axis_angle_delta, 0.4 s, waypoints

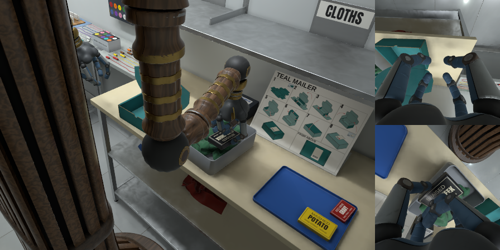R 482 -192 1019, 0 -1 -100, 14 99 -1, 70, tips 0 -33 179, -26 0 112, 0 56 183, 16 0 145. L 387 464 1052, 34 -17 -93, -62 70 -35, 50, tips 0 35 179, 35 0 178, 0 -35 179, -35 0 179. Base. Camera -288 -615 1733, 62 49 -61, 65 -76 4

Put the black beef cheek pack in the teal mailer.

right position: -1.5 14.5 0.0; rotation: 0.11 0.03 0.99 3.2; gripper: 5.5; thumb: 0.0 0.9 -0.4; index: 0.0 0.0 0.2; middle: 0.0 -1.2 -0.2; ring: 0.4 0.0 -0.6
left position: 0.0 0.0 0.0; gripper: 5.0; thumb: 0.0 -0.1 0.0; index: 0.0 0.0 0.0; middle: 0.0 0.0 0.0; ring: 0.0 0.0 -0.1
base: 0.0 0.0 0.0
